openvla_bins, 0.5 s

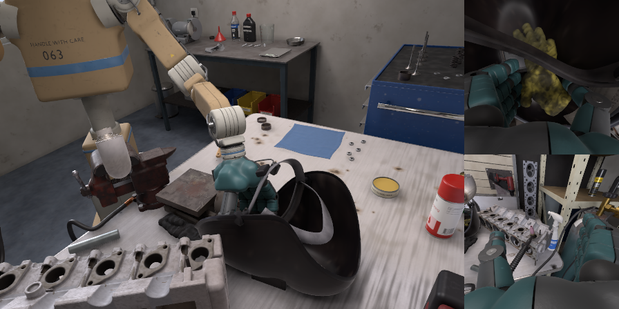R -725 55 635, 63 48 -61, -78 33 -53, 156, tips 0 -96 181, 43 93 184, 14 93 184, -14 93 184, -43 93 184. L 39 181 747, 19 97 12, -54 21 -81, 88, tips 0 59 180, 43 -55 184, 14 -55 184, -14 -55 184, -43 -55 184. Camera 673, -9 -84 -53

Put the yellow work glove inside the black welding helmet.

128 128 128 128 128 128 255 128 128 128 128 128 128 128 128 128 128 128 128 128 128 128 126 124 129 128 128 128 154 128 132 128 128 123 128 128 123 128 128 124 128 128 124 128
